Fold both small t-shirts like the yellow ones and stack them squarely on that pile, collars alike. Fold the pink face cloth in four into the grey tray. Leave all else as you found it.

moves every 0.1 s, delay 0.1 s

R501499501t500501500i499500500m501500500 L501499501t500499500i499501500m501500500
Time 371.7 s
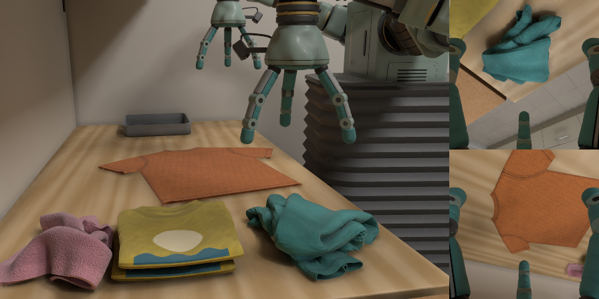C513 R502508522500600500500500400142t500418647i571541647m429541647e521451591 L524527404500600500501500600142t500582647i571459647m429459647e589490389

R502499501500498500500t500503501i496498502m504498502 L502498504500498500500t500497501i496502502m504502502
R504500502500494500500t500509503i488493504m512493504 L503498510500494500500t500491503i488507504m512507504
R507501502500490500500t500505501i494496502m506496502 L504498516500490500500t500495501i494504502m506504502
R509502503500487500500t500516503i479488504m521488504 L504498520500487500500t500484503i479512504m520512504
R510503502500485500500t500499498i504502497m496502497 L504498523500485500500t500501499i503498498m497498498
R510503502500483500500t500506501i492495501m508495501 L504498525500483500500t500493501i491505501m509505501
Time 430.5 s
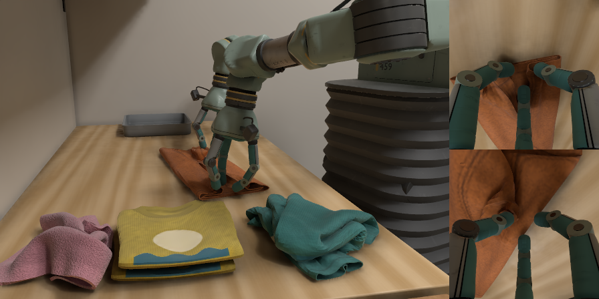C513 R492560516482598494592519535030t500477647i520512647m480512647e514505589 L499562446483598493429483432029t500523647i520489647m480488647e555491397

R520498504503500493500 L512494504502503494500m499500500
R519497506503500493500 L512493504502503494500
R516496508503500493500t500499500i501501500m499500500 L511491503502503494500t500501500i502499500m499500500
R510495509502500494500 L510490502502503495500
R505493510502500496500t500498500i502501500m498501500 L508488500501503496500t500502500i502499500m498499500
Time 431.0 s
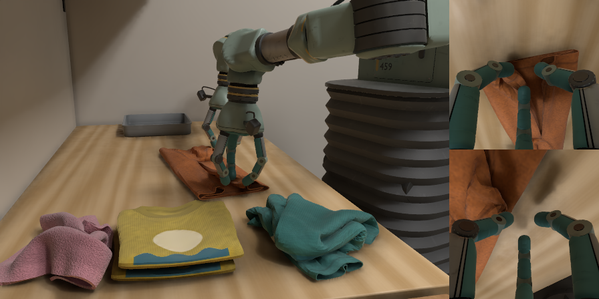C513 R500559519493600498593508535031t500476647i520512647m480512647e514503589 L504560448492600497425492434031t500524647i520488647m479488647e554489397

R500489511 L507486499501503497500
R497485513501500498500t500498500i502501500m498501500 L506483498501503497500t500502500i501499500m498499500
R493480514 L506479497501503498500i501499500
R491475516501500498500t500498500i502501500 L505476496501503498500t500502500i502499500m499499500
R487471518501500498500t500499500 L505472495501503498500
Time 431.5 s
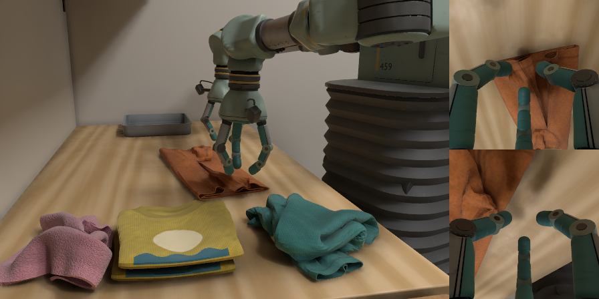C513 R499554524497600499593504536036t500474647i523513647m477513647e515500593 L507553448496600499422496437036t500526647i522487647m477487647e555485396

R484468519t500499500m498501500 L504470494501503497500t500502500m499499500
R480465521501500498500t500499500 L504467493501503497500
R478465520 L503468492501503498500
R484473515 L502476494m499500500
L502486496500501499500
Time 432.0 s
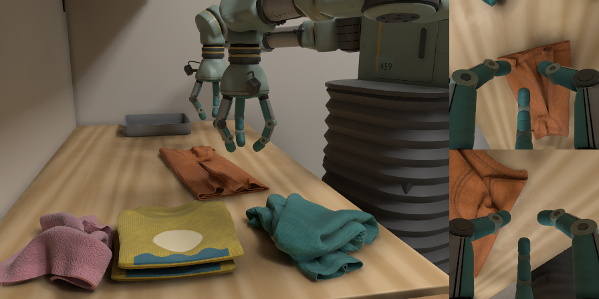C513 R491541533499600500593501536040t500472647i524514647m476514647e518493597 L508541445499600500419500441039t500528647i524486647m476486647e557477394

hold
hold
hold
R505499492500504500500 L498499499501503500500
R510499484499508501500m501500500 L495499497501507500500t500499500
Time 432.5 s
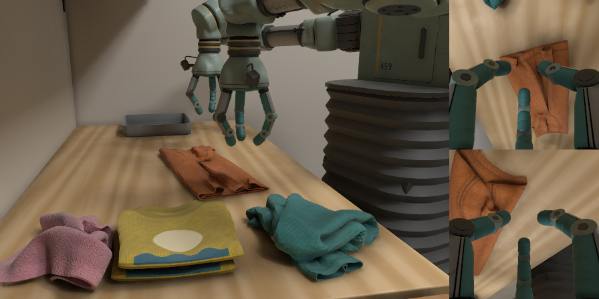C513 R490539534499600500593500535040t500472647i524514647m475514647e518491597 L508539445500600500419500441040t500528647i524486647m476486647e557474394

R514499476499511501500 L493500496501509500500
R515498474498512501500 L492500495501510500500
R516498473498513501500 L491500495502511500500
R516499473498514501500t500501500m500499500 L491499495502512500500m501500500
R517499471498515501500 L491500495502512500500
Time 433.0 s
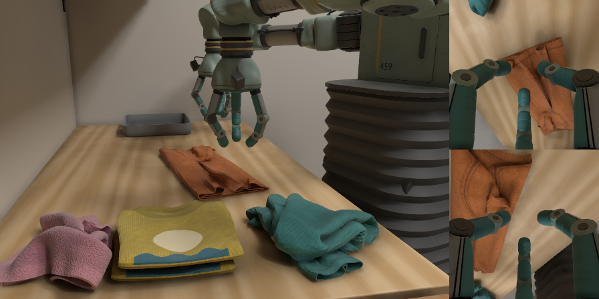C513 R495539524498600498598502520039t500472647i524514647m476514647e514491593 L504539443501600502412502453039t500527647i524486647m476486647e557474395

R517499469498515501500 L491500495502513500500
R518499468498516501500 L490500495502514500500
R519500466498517501500t500501499i499499499m502499499 L489501496502515499500t500499500i499500500m501501500
R519500465497519501500t500501500i499499500m501500500 L489501496502515499500
R519500464497520501500m501500500 L489502496502516499500
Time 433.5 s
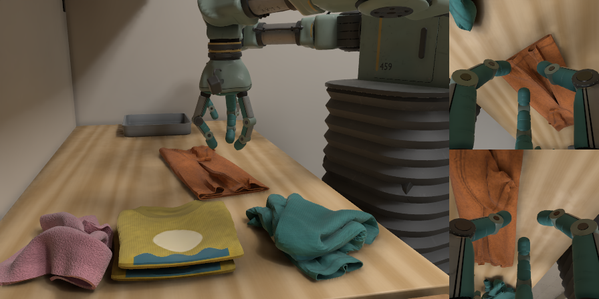C513 R501540511496600496600504497037t500474646i523513646m477513647e509489584 L499540441503600505404504472038t500527647i523486647m477486647e555475397

R519500463497521501500t500504499i495497499m505497498 L490503495502517500500
R519500461497522501500t500501500i500500501m501500500 L490503496502518500500t500499500i499501500
R519501461497522502500i500500501 L490503496502519500500
R518501461496523502500i502501501 L491504497503519499500
R517502462496523502500 L492505497503520499500
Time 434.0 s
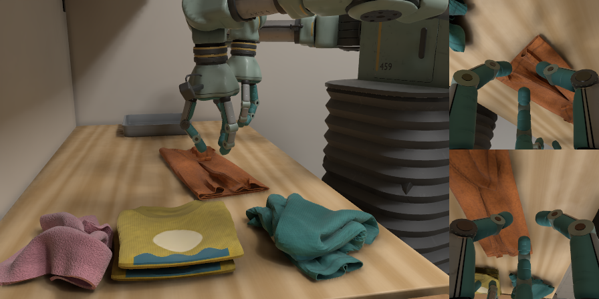C513 R508540495492600494594505466034t500475646i522513647m479513646e502486569 L494542440505600507400505497035t500526647i522487647m477487647e553476401

R515502462496524501500i500500499 L493505498503520499500m501501500
R513502463497524501500 L494505499503520500500
R511502464497524501500e495497456 L495505499502520500500
R510504466497524501500 L496507500502521501500
R510507467497524501500 L497507500502521501500
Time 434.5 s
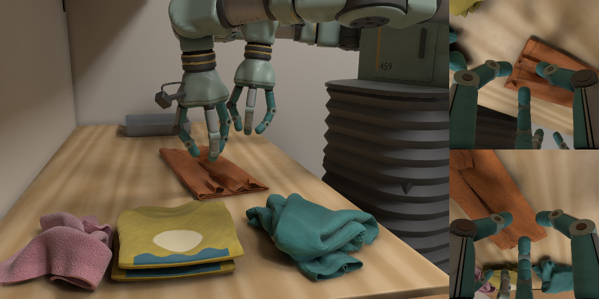C513 R513542479488599493577505436034t500475646i522513646m478513647e498483551 L491544439509599509404506526034t500525647i522487647m478488647e551478406

R509510469498524500500 L497509501502521501500
R508511471498523500500 L498510501501520501500
R507513474498522500500 L498512501501519501500
R506515476498520500500 L499513502501518501500
R506516478498519501500 L499513502502517501500
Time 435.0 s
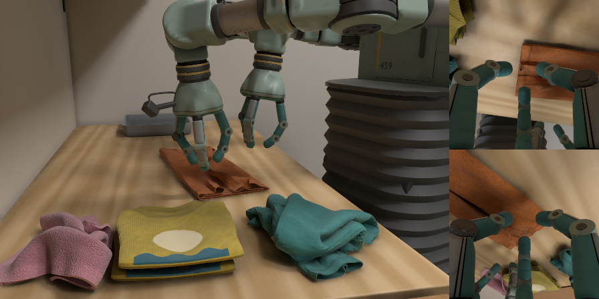C513 R516547465485599495548503412034t500475646i522513646m478513647e498482533 L489550440511599508417504556034t500525647i522487647m478488647e549481411

R505516479498518500500 L500512502502516501500
R504515481498517501500 L500512503501515501500
R504514482498516500500 L501512503501514501500
R504514484498514500500 L500511503501513501500
R503514485498514500500 L501511502501512501500
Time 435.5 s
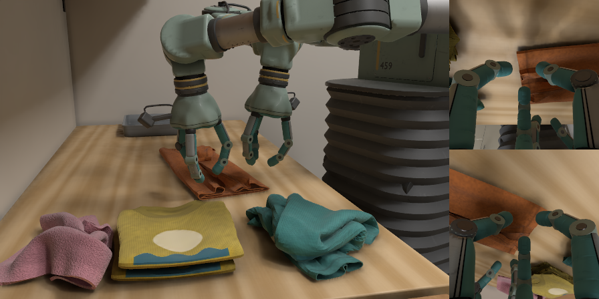C513 R517554458484599496527501404034t500475646i522513646m478513647e499484524 L488555441511599508430502571034t500525647i522487647m478488647e548484413

R502514487499513500500 L501510503501511501500
R502512488499512500500e503512487 L502510503501510501500
R502507492499508500500 L502506502501507501500
R501503496
hold
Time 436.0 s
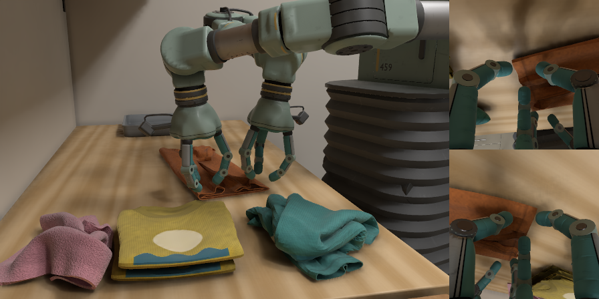C513 R517559453484599498511499401034t500475646i522513646m478513647e500488518 L488560442511599508441500581034t500525647i522487647m478488647e547487414

hold
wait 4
R501499501
hold
hold
hold
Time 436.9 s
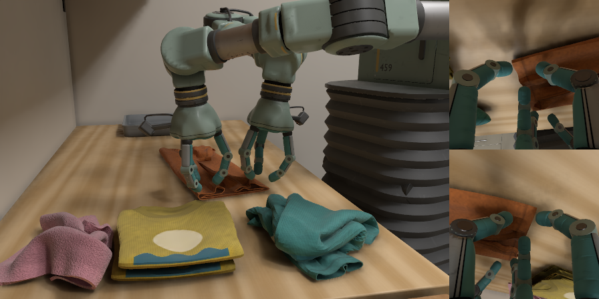C513 R517559453483599497510499401034t500475646i522513646m478513647e500488518 L488559442511599508441500581034t500525647i522487647m478488647e547487414

L501499500
R501501500 L501501500
R501504500 L502504501
R501506500 L502505501
R501506500500500501500 L502506501499501500500
R501506501 L502506500
